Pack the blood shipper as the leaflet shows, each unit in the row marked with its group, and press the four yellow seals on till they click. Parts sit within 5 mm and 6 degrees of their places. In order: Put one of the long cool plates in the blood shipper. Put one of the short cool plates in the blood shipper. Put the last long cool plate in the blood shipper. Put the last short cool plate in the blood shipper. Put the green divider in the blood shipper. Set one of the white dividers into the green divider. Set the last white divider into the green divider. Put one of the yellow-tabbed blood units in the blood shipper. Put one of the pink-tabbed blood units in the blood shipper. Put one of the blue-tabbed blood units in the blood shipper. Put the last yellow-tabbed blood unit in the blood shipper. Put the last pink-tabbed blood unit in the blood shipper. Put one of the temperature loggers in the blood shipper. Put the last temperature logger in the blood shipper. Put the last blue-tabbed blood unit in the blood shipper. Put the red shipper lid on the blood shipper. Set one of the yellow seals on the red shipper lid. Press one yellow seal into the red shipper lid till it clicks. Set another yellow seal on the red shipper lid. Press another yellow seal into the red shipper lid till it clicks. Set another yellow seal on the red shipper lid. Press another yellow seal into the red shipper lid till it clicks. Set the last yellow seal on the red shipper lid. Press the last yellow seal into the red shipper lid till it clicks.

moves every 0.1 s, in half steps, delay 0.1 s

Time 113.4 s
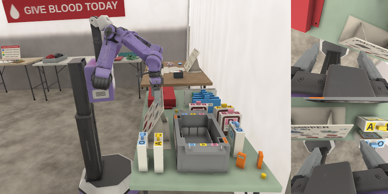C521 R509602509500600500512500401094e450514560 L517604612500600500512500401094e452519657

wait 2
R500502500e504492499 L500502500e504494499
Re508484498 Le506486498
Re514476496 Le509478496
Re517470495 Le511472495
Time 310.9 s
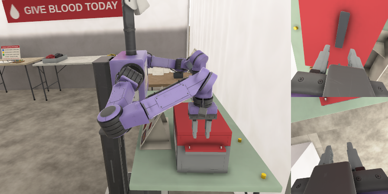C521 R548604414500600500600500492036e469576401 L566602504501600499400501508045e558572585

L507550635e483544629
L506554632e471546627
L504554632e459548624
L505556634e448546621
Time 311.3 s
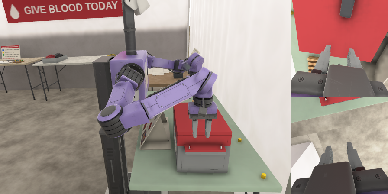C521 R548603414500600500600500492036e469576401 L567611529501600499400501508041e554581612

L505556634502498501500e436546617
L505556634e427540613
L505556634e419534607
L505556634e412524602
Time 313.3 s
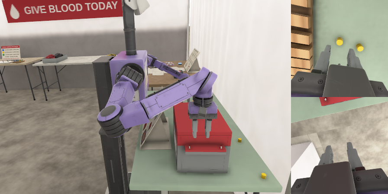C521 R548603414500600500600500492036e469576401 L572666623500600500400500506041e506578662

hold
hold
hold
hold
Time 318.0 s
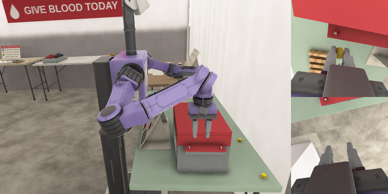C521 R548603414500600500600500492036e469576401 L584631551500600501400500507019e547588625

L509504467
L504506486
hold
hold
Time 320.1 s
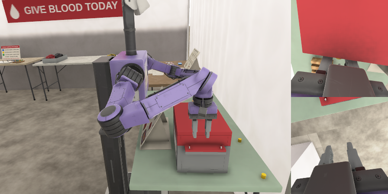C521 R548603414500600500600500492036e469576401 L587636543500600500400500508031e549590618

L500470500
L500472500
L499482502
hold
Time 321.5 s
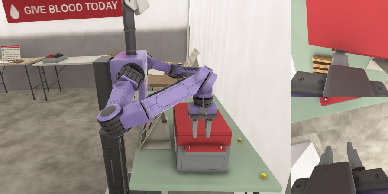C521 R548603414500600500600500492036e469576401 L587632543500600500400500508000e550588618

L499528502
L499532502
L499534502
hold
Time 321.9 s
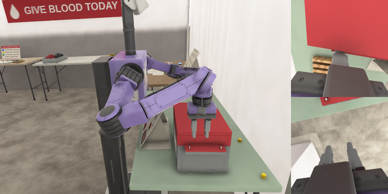C521 R547603414500600500600500492036e469576401 L586632543501600500400501508000e550588618

L500526500
L500514500e497510497
L500506500
hold
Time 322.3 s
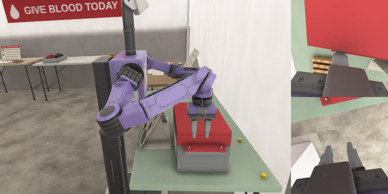C521 R547603414500600500600500492036e469577401 L586632543501600500400501508000e550588618

hold
hold
L499488502500500500540
L498472506500500500540
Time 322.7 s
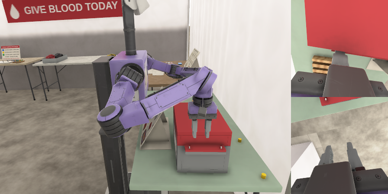C521 R547603414500600500600500492036e469576401 L586632543500600500400500508000e550589618

L496466520500500500540
L491474537500500500514e491488533
L486498555e476506546
L484518565
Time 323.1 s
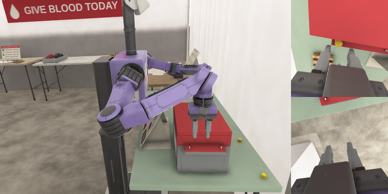C521 R548603414500600500600500492036e469576401 L586628547500600500400500508041e550586621

L485532563
L487532553
L491522533
L496510516
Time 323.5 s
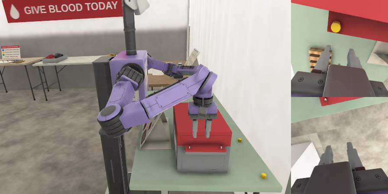C521 R548603414500600500600500492036e469576401 L583633558500600500400500508041e543588631

hold
hold
hold
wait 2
L501500498
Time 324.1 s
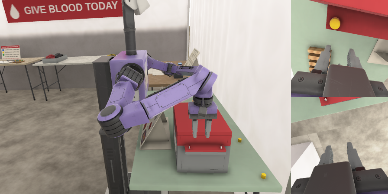C521 R548603414500600500600500492036e469576401 L583633559500600500400500508041e543588632

hold
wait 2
B500500501
B502500511
B506500529
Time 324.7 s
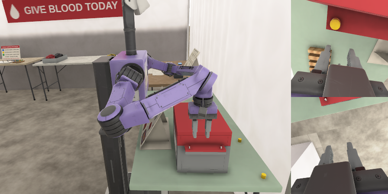C521 R548603414500600500600500493036e471576401 L583633558500600500400500508041e542588632

R503500503 L501502503500498500500 B510500546
R506500505 B511501553
L502504505 B510500549
B507500534
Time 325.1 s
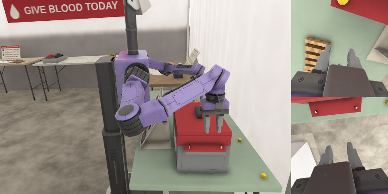C521 R564603424500600500600500504036e488576402 L583633571500600500400500496041e535588640

B503500514
R493500493 L497496493
hold
hold
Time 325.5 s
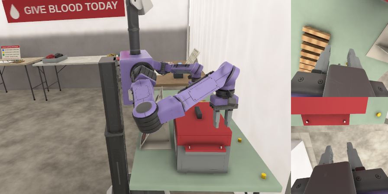C521 R573603430500600500600500510036e498576404 L582633579500600500401500489041e530588644

hold
hold
hold
hold
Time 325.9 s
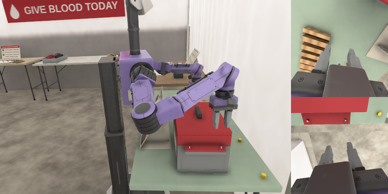C521 R572603430500600500600500510036e497576404 L582633578500600500401500490041e530588643

L488512519500502500500
L477526540500504500500
L463542566500506500500e439514547
L453552581500508500500e422514555
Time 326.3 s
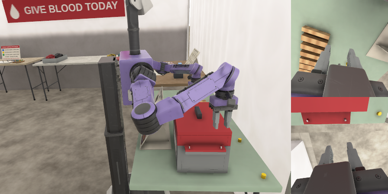C521 R572604430500600500600500510036e497576404 L580636582500600500400500491041e525589648

L446558592500508500500e410508559
L443562594500508500500e406498559
L442564596500510500500e403488555
L443564597500510500500e407478550
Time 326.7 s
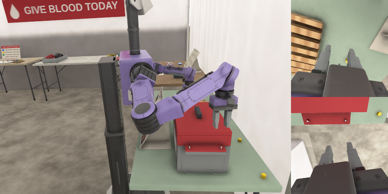C521 R572603430500600500600500510036e497576404 L572644596500600500400500495041e513590656

L442564598502510501500e411470543
L443566597502508501500
L446566592500508500500
L451568585500508500500
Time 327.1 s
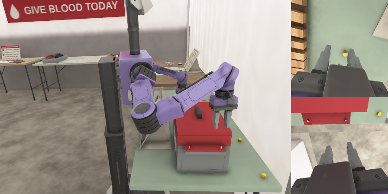C521 R572603430500600500600500510036e497576404 L561657614500600500400500501041e495584665

L461564565500508500500
L473556547
L487536525
L494518510
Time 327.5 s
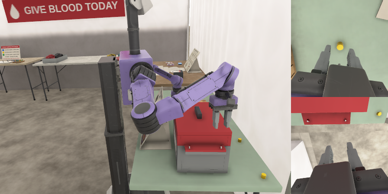C521 R572603430500600500600500510036e497576404 L555667625500600500400500505041e490581667

hold
hold
L500500500
L502504501
L503522502500502500500
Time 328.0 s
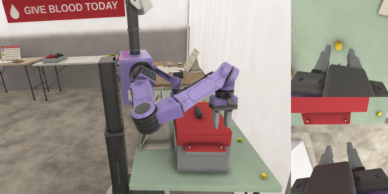C521 R572603430500600500600500510036e497576404 L554669626500600500400500505041e489581667

L503542502
L502550501e506530490
L502548501e504530490
L502530501
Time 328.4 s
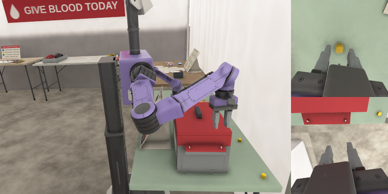C521 R572603430500600500600500510036e497576404 L555675626500600500400500506041e490583666

L500516500
hold
hold
hold
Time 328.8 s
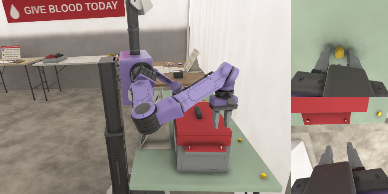C521 R572603430500600500600500510036e497577404 L555679626500600500400500506041e491586665

L500500500500500500460
L500502500500500500460
L500502500500500500479
hold
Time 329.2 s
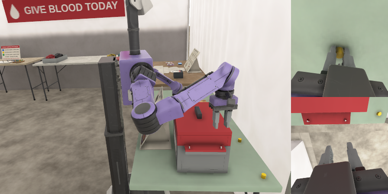C521 R572603430500600500600500510036e497577404 L555679626500600500400500506018e491586665

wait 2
L500488500
L499474497
L500448486
L499430468
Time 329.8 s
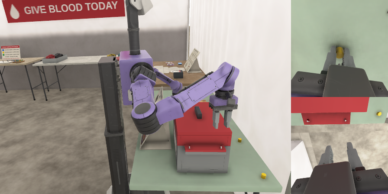C521 R572603430500600500600500510036e497577404 L555676626500600500400500506018e490585665

L498418440
L497416415e520506494
L496420395e532522487
L495426385e544534479
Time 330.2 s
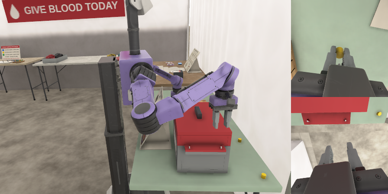C521 R572603430500600500600500510036e497577404 L555662615500600500400500506018e492582666

L496430379e559540471
L496434376e571542462
L496438376e584540454
L494438375e592534445
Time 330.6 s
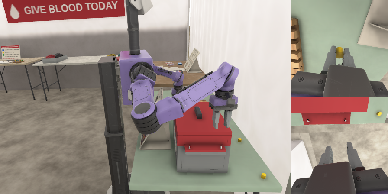C521 R572603430500600500600500510036e497576404 L554649592500600500400500506018e504591660

L494438375e600526436
L497436375e606514427
L497438375e609502418
L496440376e608490408
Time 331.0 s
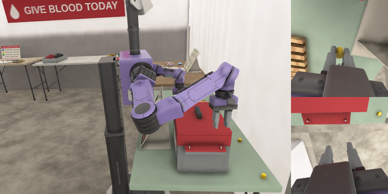C521 R572603430500600500600500510036e497576404 L553640573500600501400500506018e517594651

L495444378500502500500e602480406
L495454385e588478407
L496474405e563486419
L496494431e536500440
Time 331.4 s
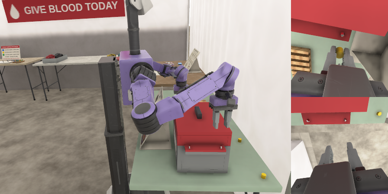C521 R572603430500600500600500510036e497576404 L552630552500600501400500507018e535591635

L497504460e516506467
hold
hold
hold
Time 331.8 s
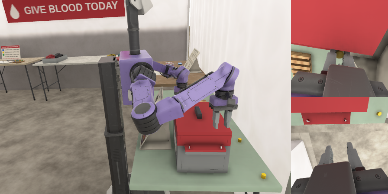C521 R572603430500600500600500510036e497576404 L552631545500600501400500507018e540591627

hold
L501510503
L500518504
L500524504
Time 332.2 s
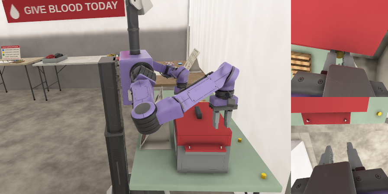C521 R572603430500600500600500510036e497576404 L552631545500600501400500507018e540591627

L500522504
L499520502
L499518502
L500512500500500500500
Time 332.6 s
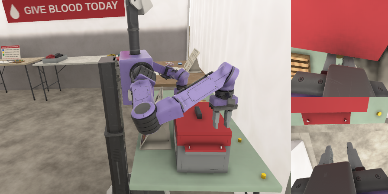C521 R572603430500600500600500510036e497576404 L552636546500600500400500507018e538594628

hold
hold
L500504500500500500512
hold
hold
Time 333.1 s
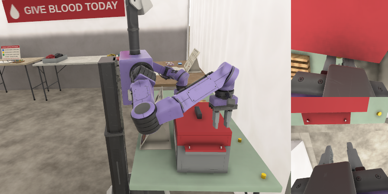C521 R572603430500600500600500510036e497576404 L552636546500600500400500507030e538594628

hold
L499496502
L499486502e503496499
L500474500e507488500
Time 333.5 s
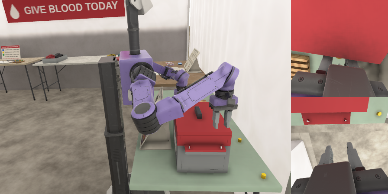C521 R572603430500600500600500510036e497576404 L552636546500600500400500507030e538594628

L500470500
L500474500
L500484500
L499492502
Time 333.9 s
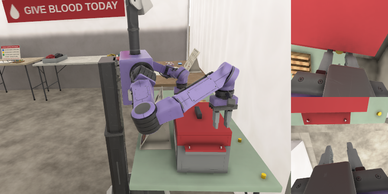C521 R572603430500600500600500510036e497576404 L552632546500600500400500507030e539592628

hold
hold
hold
L500500500500500500469
hold
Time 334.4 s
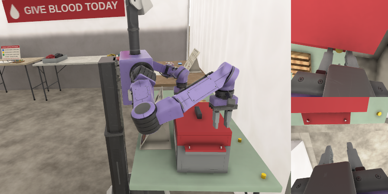C521 R572603430500600500600500510036e497576404 L552631546500600500400500507030e540591628

hold
hold
L500504500
L500512500
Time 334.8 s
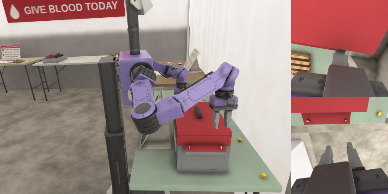C521 R572603430500600500600500510036e497576404 L552631546500600500400500507000e540591628

L500520500
L500524500
L500526500e488524500
L500532500
